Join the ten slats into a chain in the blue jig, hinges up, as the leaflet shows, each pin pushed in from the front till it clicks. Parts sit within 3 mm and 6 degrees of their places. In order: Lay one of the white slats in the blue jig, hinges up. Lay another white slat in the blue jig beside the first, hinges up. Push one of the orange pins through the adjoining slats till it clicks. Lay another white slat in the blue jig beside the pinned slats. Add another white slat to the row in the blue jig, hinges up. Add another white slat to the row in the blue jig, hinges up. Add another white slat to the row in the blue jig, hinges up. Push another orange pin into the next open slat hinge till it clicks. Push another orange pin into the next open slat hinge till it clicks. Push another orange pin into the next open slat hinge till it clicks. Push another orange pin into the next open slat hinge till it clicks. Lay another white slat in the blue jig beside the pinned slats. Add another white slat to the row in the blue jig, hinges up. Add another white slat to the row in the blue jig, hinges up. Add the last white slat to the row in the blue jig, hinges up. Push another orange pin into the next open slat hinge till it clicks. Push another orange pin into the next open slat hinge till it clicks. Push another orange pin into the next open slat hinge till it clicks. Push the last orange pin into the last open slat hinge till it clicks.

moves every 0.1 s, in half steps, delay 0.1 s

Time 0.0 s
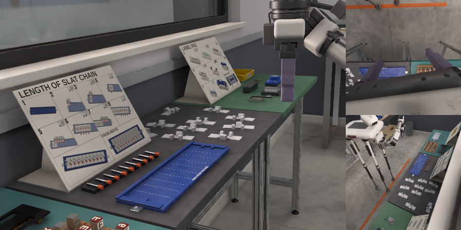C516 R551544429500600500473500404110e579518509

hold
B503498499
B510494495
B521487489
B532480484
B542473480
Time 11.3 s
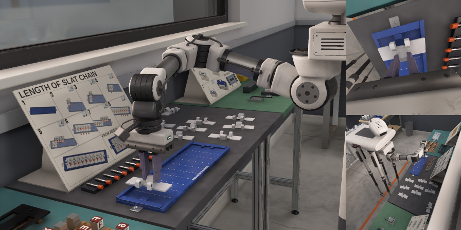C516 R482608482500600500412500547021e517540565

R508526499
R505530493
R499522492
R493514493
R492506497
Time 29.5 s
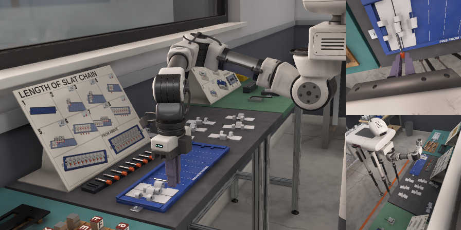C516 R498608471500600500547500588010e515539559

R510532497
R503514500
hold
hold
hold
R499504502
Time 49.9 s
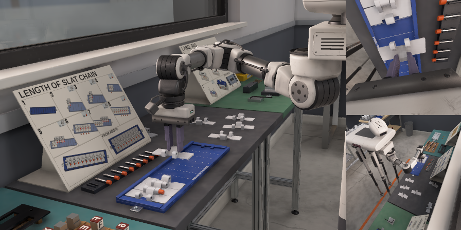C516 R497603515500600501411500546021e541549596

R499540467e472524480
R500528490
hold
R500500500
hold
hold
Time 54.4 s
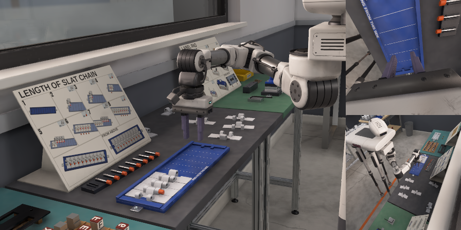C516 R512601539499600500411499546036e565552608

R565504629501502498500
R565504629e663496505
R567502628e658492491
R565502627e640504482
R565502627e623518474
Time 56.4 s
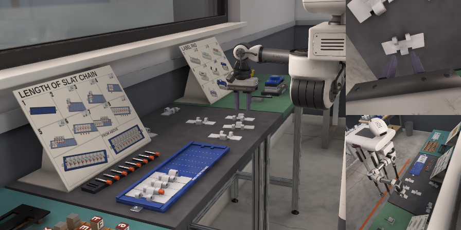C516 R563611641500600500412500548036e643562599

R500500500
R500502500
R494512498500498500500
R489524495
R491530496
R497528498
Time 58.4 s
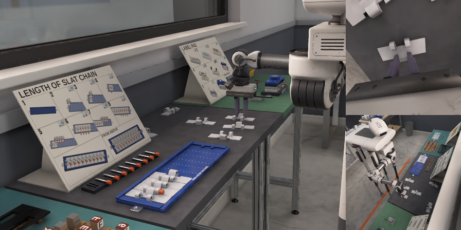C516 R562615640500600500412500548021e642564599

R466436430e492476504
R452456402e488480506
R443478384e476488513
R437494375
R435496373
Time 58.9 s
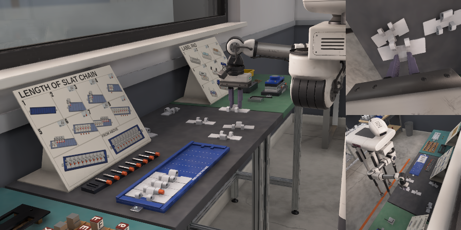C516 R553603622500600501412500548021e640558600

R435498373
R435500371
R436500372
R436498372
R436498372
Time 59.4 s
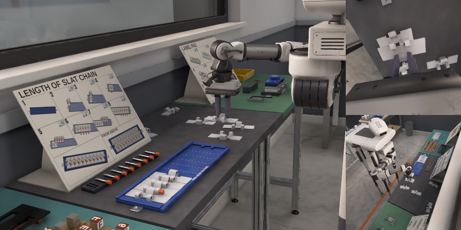C516 R537602590500600501412500548021e625554607

R435498371499498502500
R435498371
R435498371
R435500371
R433500372
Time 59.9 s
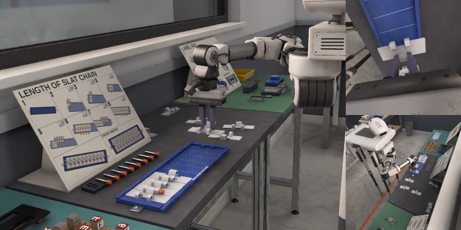C516 R522602558500600501412500547021e595546612

R435498371
R436500372
R440510380
R446522393
R461534424
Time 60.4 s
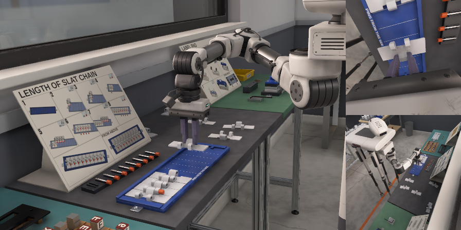C516 R508602530500600501412500547021e557540602

R477538457
R489528485
R495512497500500500500
hold
hold
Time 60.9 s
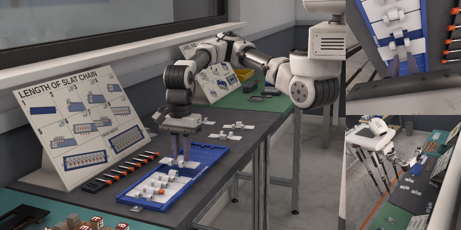C516 R501609516500600500412500547021e544542596

hold
R500508500
R500518500
R500524500
R500522500
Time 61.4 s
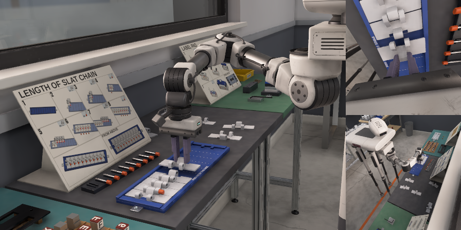C516 R501611516500600501412500547021e543542595

R499514502
R497506500
R496504502
R498506499
R498506499
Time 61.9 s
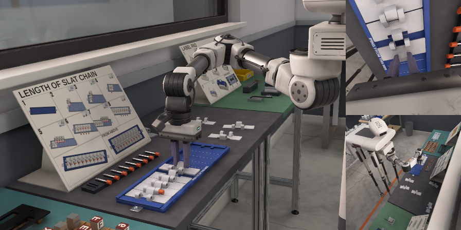C516 R501614516500600500412500547021e543544595

R498504496
R501502496
R501500496
R497500493
R494500491
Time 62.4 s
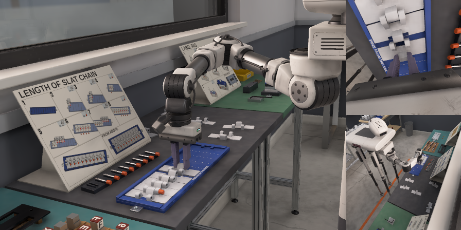C516 R501615516500600501412500547021e542544595

R492500490
R494500491
R495500494
R496500495
hold
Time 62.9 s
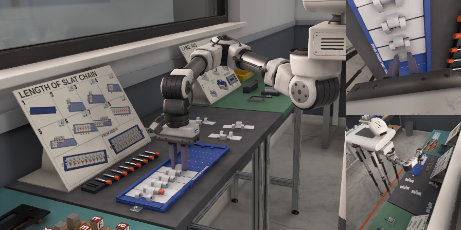C516 R499615513500600501412500547021e540544593

hold
hold
R500502500500498500512
hold
hold
hold
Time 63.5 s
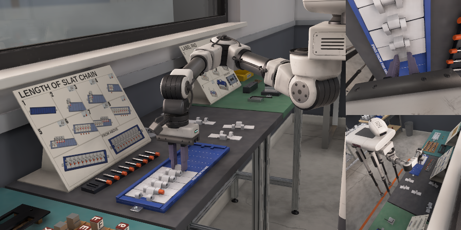C516 R499615513500600500411500546021e539544593

R500500500
hold
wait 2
R502476504
R506450512
R519434533
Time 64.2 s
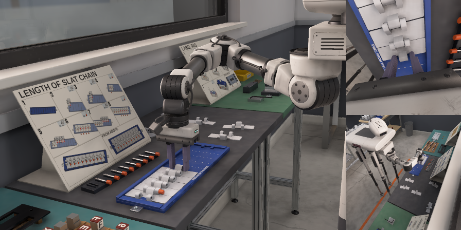C516 R499615513500600501411500546033e540544593

R532438555500498500503e567482537
R549458583500494500500e595498552
R560480606500492500500
R568496619501492498500
R570502620501494498500
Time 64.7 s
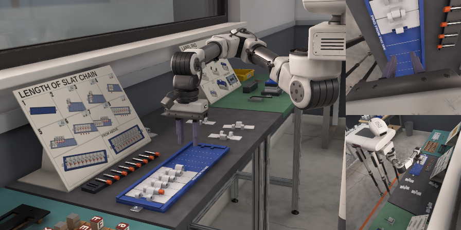C516 R507602526500600501410499544036e559541604

R569504617501494498500
R569502617500494500500
R570502620500492500500
R570502620500492500500
R570504620501492498500
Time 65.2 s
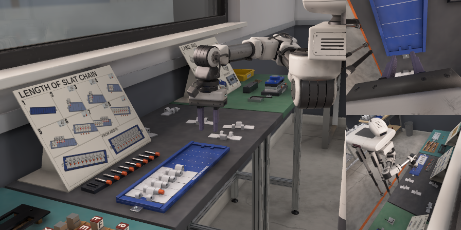C516 R523602555499600500408499539036e598548612

R568504619501494498500
R570502620501494498500
R570502620501494498500
R570502620501492498500
R567506616500492500500e580492456
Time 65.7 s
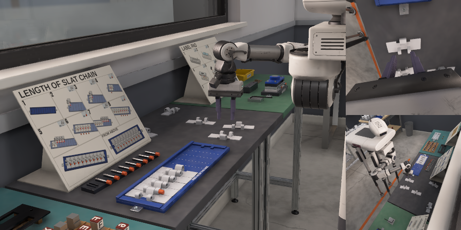C516 R542602588499600500405499532036e630556605

R562516610500494500500e564492462
R557526596501494498500
R537536565
R519540535
R505528513
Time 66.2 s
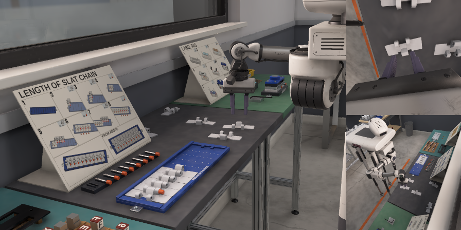C516 R556607613500600499404500527036e645558597

hold
hold
hold
R494514498
R491528499500498500500
R491536499
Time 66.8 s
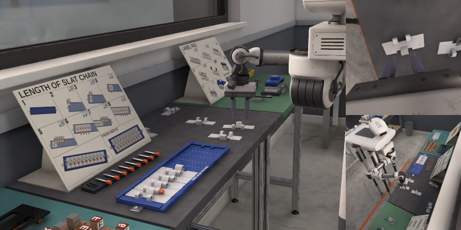C516 R557611614500600500404500527036e645560597

R497530500
R500518500
hold
hold
R500500500500500500474
hold
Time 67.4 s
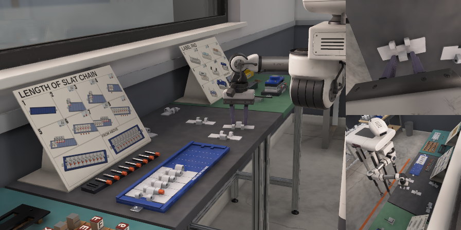C516 R556617614500600500403500526036e645563598

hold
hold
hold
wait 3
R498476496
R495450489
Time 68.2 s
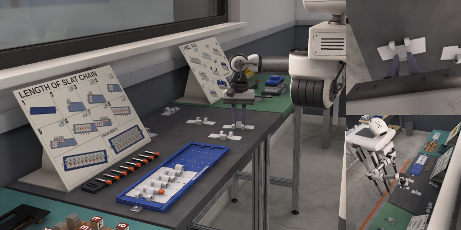C516 R556617614500600500403500526021e645563598

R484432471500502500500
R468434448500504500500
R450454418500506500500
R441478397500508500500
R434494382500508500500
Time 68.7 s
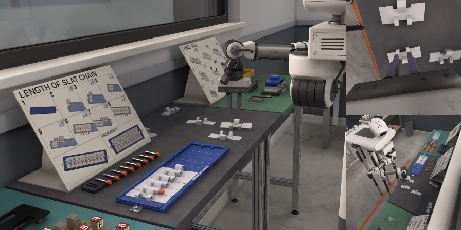C516 R549603602500600501404500529018e640555600

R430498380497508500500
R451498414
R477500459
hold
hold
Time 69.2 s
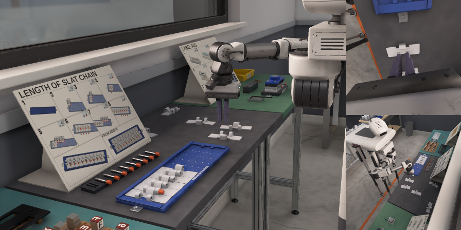C516 R538603582500600500406500533009e624550607

R511500520500498500500
R523498543
R540498575500496500500
R549498593500494500527
R553500601500494500500
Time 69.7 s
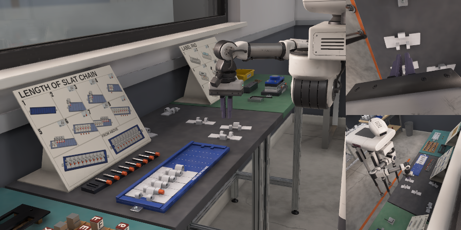C516 R542602589500600500405500532009e630552605

R551500595500496500500
R540510575500496500500
R528522554
R515536530503498500500
R507538515
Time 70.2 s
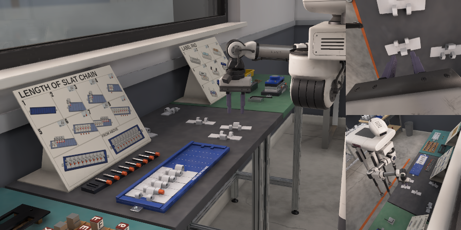C516 R552604610500600499404500528036e642556599

R500526503
R500512500500500500500
hold
hold
hold
R499514502
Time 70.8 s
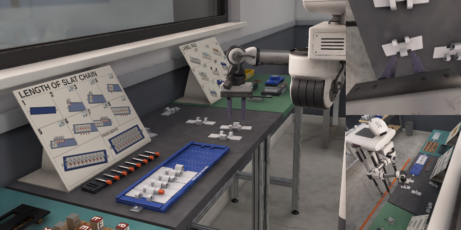C516 R553610612500600500404500527036e643559599

R499530502500498500500
R499540502
R500534500
R500520500
hold
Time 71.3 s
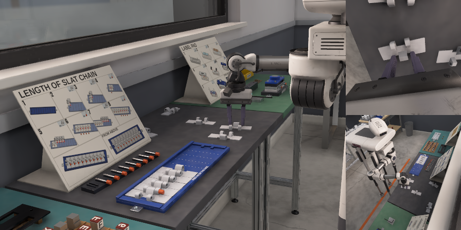C516 R553617612500600500404500527036e643562599

hold
R500500500500500500473
hold
hold
hold
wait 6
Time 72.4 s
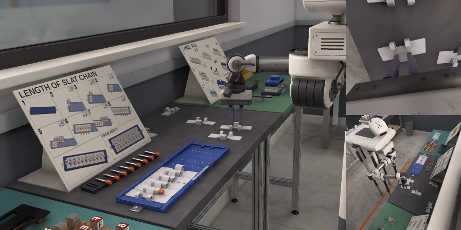C516 R553617612500600500404500527021e643563599

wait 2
R498476499
R496452492
R485432472500502500500
R472436449500504500500
R455454422500506500500
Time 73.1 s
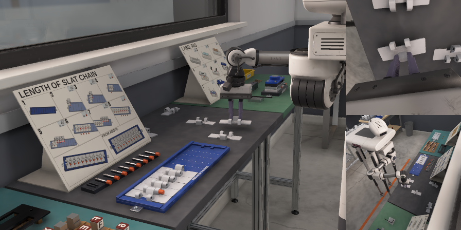C516 R552611611500600500404500527021e642558599

R444476399500506500500
R436492386498508499500
R434496382498508499500
R434498382499508502500
R435498381499508502500
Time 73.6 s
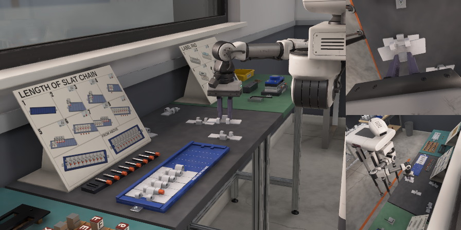C516 R539603586501600500406500533021e626550606

R435498381499508502500
R433498379498508499500
R433498379499508502500
R433498379499508502500
R435498381499508502500
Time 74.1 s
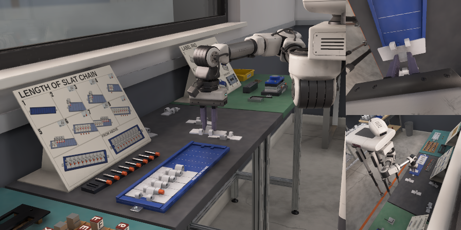C516 R523602556501600501408500539021e594542611

R434500382497508500500
R440510394497508500500
R450522408499506502500
R467534440500504500500
R481538467
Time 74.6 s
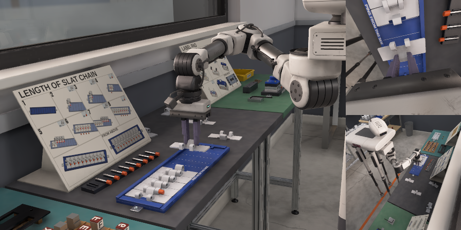C516 R509603531501600500411501545021e560537603

R493526490
hold
hold
hold
R500510500502500501500
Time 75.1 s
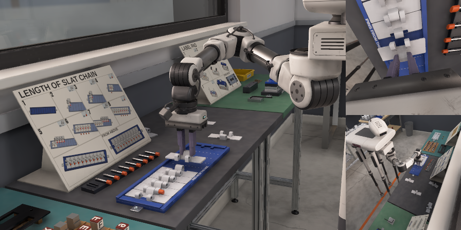C516 R506609525501600500411501546021e554538600

R500520500
R500526500
R499522502
R497514500
R496506502
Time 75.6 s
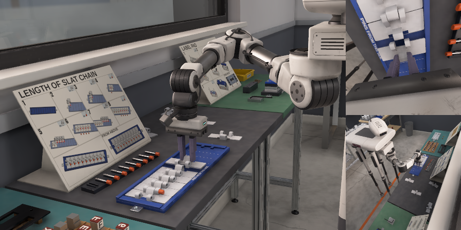C516 R506614525500600501411500546021e553540600

R497506500
R497508500
R497506498
R498502496
hold
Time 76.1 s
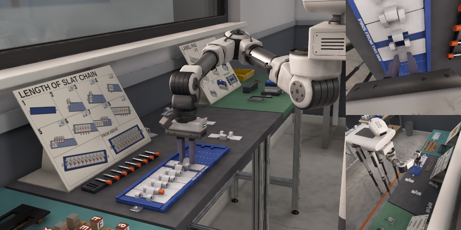C516 R505615524500600500411500546021e552541600

R501502496
R497502493
R494502491
R491502491
R494502491
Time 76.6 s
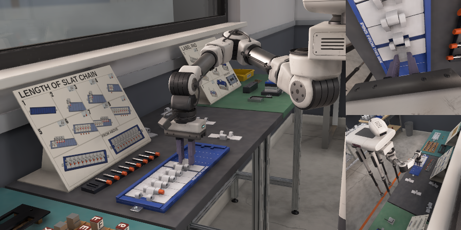C516 R504615523500600500411500546021e550541599

R495502494
hold
R498502499
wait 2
R498502499502500501512
Re497506500
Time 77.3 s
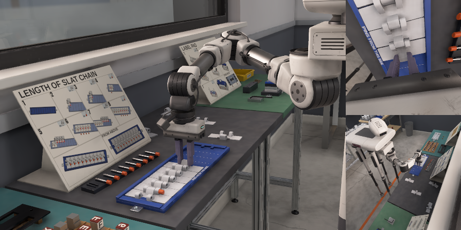C516 R504615522500600500411500546021e549541598

hold
hold
hold
hold
hold
hold
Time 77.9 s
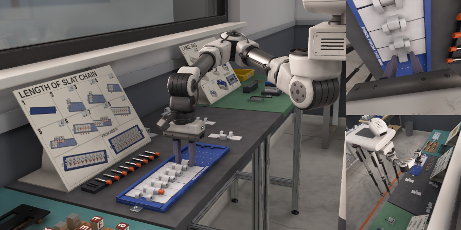C516 R504615521500600501411500546033e548541598

R498476499
R496450499500504500500
R485432494500516500500
R472436488498530499491
R453456479498548499500
